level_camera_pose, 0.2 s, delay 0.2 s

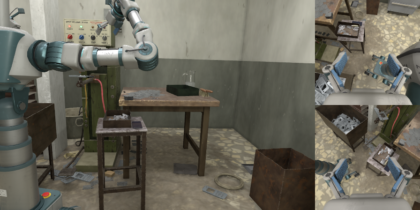R -270 -114 1168, -54 62 57, 67 -9 74, 96. L -669 -64 1169, 73 66 19, 24 2 -97, 96. Base. Camera 1106, 1 22 98, 100 -3 0
R432472542446562557567491574096 L333484542573566519524502403096 B500500500

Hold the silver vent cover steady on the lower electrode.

R433472542445562557567491574096 L333484542572566519524502403096 B572489365
